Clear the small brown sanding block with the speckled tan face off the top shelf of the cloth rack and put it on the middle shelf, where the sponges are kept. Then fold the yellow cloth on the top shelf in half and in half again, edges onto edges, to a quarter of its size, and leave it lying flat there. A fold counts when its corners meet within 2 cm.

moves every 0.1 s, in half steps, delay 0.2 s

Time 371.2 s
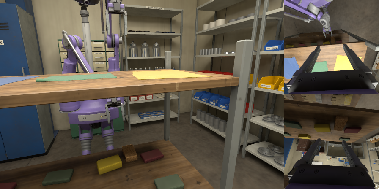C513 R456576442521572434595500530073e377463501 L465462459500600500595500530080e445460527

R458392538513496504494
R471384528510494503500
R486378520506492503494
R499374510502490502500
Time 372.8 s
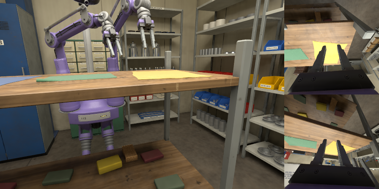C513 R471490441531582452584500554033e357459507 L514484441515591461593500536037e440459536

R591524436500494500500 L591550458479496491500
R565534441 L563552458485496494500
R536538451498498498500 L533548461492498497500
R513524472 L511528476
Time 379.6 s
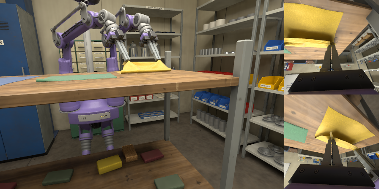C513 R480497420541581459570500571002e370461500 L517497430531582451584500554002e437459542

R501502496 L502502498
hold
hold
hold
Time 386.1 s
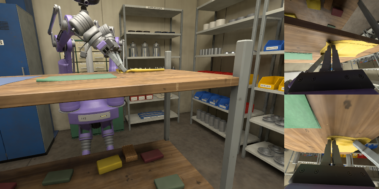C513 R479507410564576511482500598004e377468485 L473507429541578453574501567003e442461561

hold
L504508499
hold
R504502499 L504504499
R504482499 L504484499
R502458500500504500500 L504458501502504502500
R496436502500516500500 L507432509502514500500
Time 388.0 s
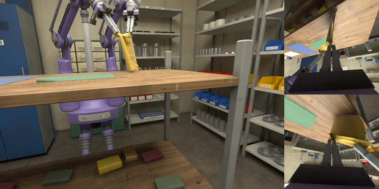C513 R469464426546577456570499572003e367461503 L483460441487579440598500479003e435459541

R451492577500542500500 L477496557502540500500
R447516575500524500500 L462518567502524500500
R455546556 L465546555
R479566523500504502500 L487566524
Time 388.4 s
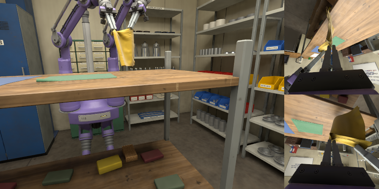C513 R461460441528576442591500542003e359459507 L481457451466578448584500446003e436459539

R510568481 L516568484
R534558447 L540558453
R545542428 L552542433
R548530421 L553530425
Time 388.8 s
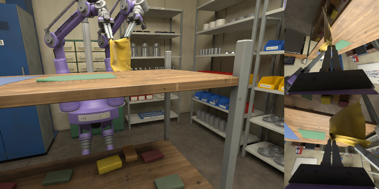C513 R458471445526576440592499540004e352459509 L478468454465578448582500443003e429459544

R548526419 L555526422
R548528419 L555530422
R548532419 L555536422
R548536421 L553538425
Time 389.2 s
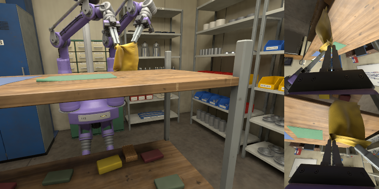C513 R470478427526576441592500540004e367461503 L490475436465578449582500443003e444460532

R546536422 L553540427
R545538424 L551542429
R541544428 L548548431
R526546452 L531552456
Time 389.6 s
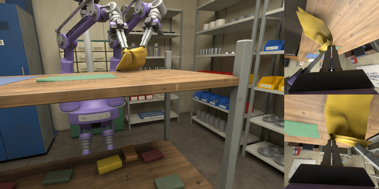C513 R481485411526576441592500540004e381466495 L501483420464578449582500443003e457464520

R496546499 L500554502
R470542534 L477550539
R461536545 L468542550
R472528534 L478534537
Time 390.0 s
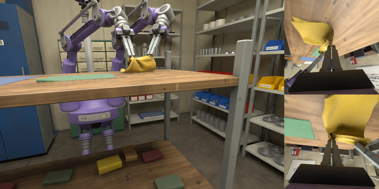C513 R485494405526576441592500540003e380465495 L505494414464578449582500443003e455463521

L494522515
hold
hold
hold
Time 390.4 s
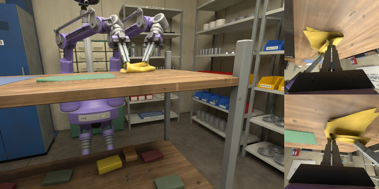C513 R481498411526576440592500540003e375463499 L501499420465578448582500443003e451461526

R488480503 L493476509
R485458508 L488448514
R480442515 L482428518
R476430517 L478418521
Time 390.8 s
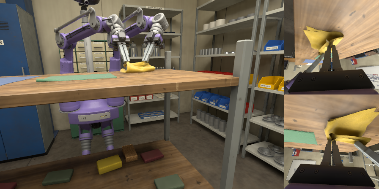C513 R480495412526576441592500540003e374463499 L500495421465578449582500443003e450461527

R471420522 L475412525
R467416526 L474412530500500500500
R462416533 L468414536498502502500
R457418540500502502500 L463416543496502502500
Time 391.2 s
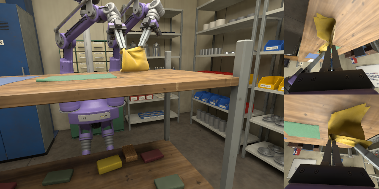C513 R475479417526576441592500540003e374462500 L495476426465578449582500443003e450461526

R453420546 L460422549496500502500
R450428553 L456428554496500502500
R447444561500504500500 L454444564498502502500
R444464570 L449462575
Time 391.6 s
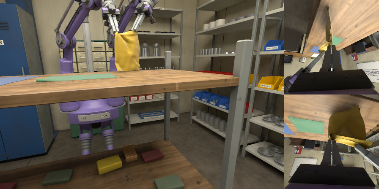C513 R466461426525576441592500539004e373462501 L486458436463576447582500443003e449461528

R441484578500502502500 L448482579504502498500
R442498580 L448498579507502495500
R450504567500502502500 L456504568507502495500
R462506551 L469506554508502497500
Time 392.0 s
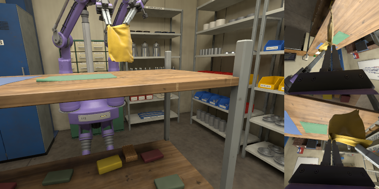C513 R456454440525576440593499538003e364460505 L476451449462576447581500441003e441459535

R479506529 L486506532
hold
hold
R496504499
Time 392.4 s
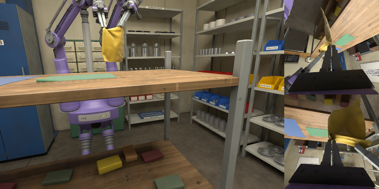C513 R449454452525576440593499537004e352459508 L468451461463578450580500440003e432459541

L502502502
hold
L502502502
hold
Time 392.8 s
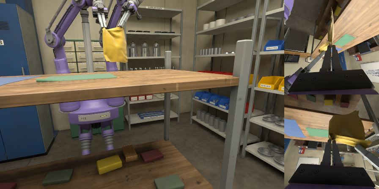C513 R448454452525576440593499537004e352459508 L468451461463578450580500440003e432459541

hold
hold
hold
hold
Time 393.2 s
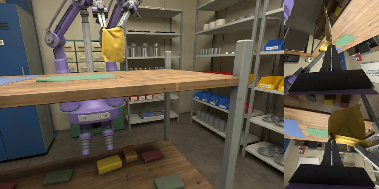C513 R448454452525576440593499537004e352459508 L468451461463578450580500440003e432459541

hold
hold
hold
hold
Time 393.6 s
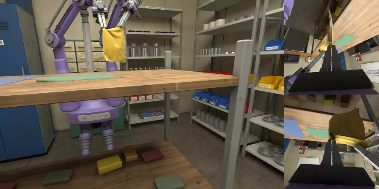C513 R448454452525576440593499537004e352459508 L468451461463578450580500440003e432459541

hold
hold
hold
hold
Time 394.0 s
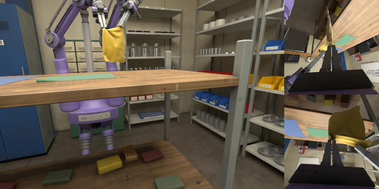C513 R448454452525576440593499537004e352459508 L468451461463578450580500440003e432459541

R496532497500504502500 L502532498502500498500
R491562495500506502500 L499562494502504498500
R487578496500506502500 L495578495
R491584493500506502500 L497582492502504500500
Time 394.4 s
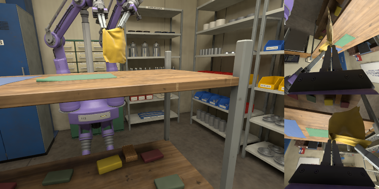C513 R448459451524576439593499536003e347460509 L468456460462578451580500440003e428460545

R497584490 L503582490502504500500
R504576483502502504500 L510576485
R518552467 L526554470
R534528451502498502500 L541528457502498498500
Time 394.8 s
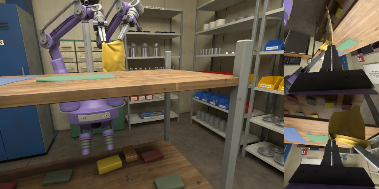C513 R447474450522576438594499533003e340460510 L467470458461578452578500437003e424461550

R545514440502496502500 L550514447502494498500
R548506437500496502500 L551508445
R547504438500496502500 L550506445502494498500
R547506438500494502500 L551506445502494500500
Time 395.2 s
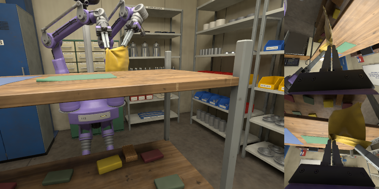C513 R455480440522577440594500534004e350459510 L476478448462578451579500438003e431459544

R548510435 L553510441502494500500
R552514431500496500500 L556516436502494498500
R553520427 L560524432
R555524424 L560528430
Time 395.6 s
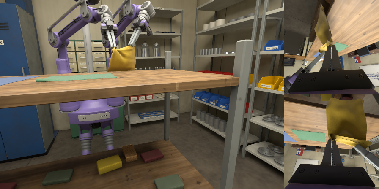C513 R466482426524577440593500538003e363460505 L486479435463578450581501441003e442459534

R555528424 L559530428
R555528424498498502500 L559532428500496500500
R551530425 L556534430
R544534436 L549536441
